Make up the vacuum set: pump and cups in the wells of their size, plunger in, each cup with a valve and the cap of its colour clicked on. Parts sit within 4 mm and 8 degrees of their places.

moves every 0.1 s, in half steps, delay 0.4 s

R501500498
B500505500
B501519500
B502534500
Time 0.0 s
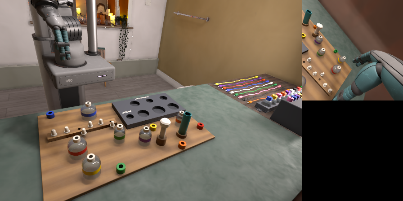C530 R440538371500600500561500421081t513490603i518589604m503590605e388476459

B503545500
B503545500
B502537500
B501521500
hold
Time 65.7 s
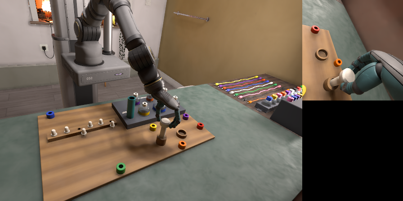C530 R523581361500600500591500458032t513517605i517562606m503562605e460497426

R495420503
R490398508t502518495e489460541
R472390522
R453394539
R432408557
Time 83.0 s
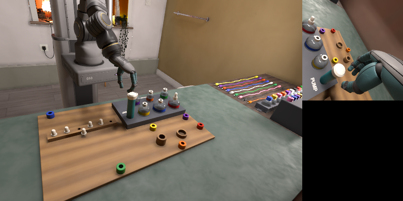C530 R484568383502600500586499450025t512520604i518558605m503558605e436474452

R477586486
R489554493
hold
hold
hold
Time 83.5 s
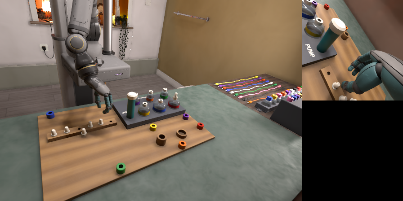C530 R468586374501600501580500440025t512520604i518558605m503558605e442481438

hold
R500510500
R500520500
R500526500
R500524500
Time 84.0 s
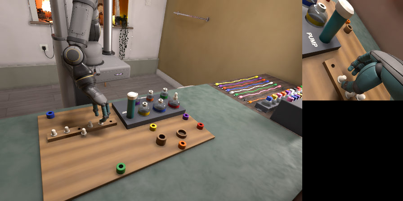C530 R466593373500600500580500440025t512520604i518558605m503558605e444484433

R500516500
hold
hold
hold
hold
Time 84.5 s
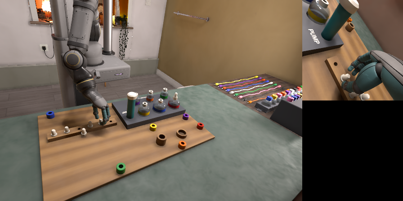C530 R466597373500600500580500440025t512520604i518558605m503558605e445485431

Rt500506500i500496500m501495500
hold
Rm500495500
Rt500505500i500496500m500495500
Rt500504500m500495500
Rt500504500i500497500m500495500
Rt500504500i500496500m500495500
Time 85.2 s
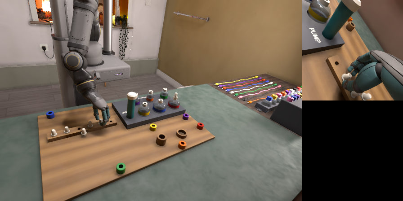C530 R466598373500600500580500440019t512524605i518556605m504555605e445486430

Rt500504500m500495500
Ri500496500m500495500
Rt500502500i499500500m500499500
Rt501506498i499497499m500499499
Rt501510496i499495498m500499498
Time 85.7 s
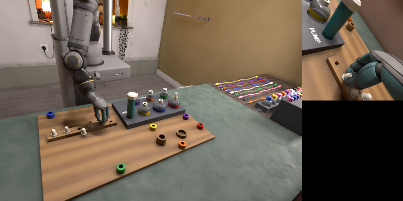C530 R466598373500600500580500440008t513529605i518551605m503548605e445486430

Rt501512495i500493497m500498498
Rt501510496
R501486498t501510497i500492497m500497499
R501460498i499491497
R506428510500498500500
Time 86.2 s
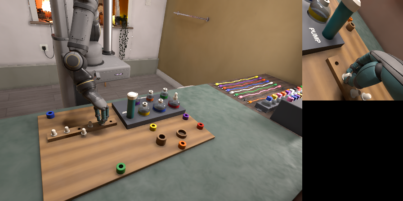C530 R466598373500600500580500440004t513531605i517550605m503545605e445486430

R513400530500494500500
R525394556500490500500
R540404585500484500500
R556426603500478500500
R569446615500476500500
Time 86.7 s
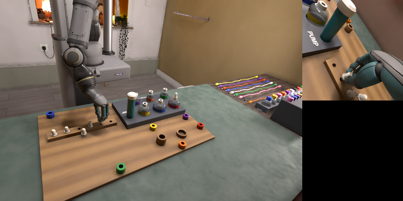C530 R467593373500600500580500440002t513532604i518551605m503544604e444483433

R581464618500474500500
R590478616500472500500
R599490613502472501500
R607498606502470501500
R613506600502472501500
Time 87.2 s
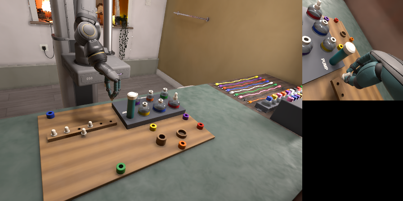C530 R475576389500600500586500449002t513532604i518551605m503544604e434474453

R617514590500472500500
R608522576500476500500
R589530556500480500500
R561528537
R532520519
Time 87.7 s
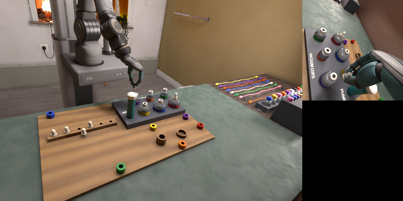C530 R494573410500600500594500466002t513532604i518551605m503544604e432473460

R514508508501496498500
Rt500509497m501500500
hold
hold
hold
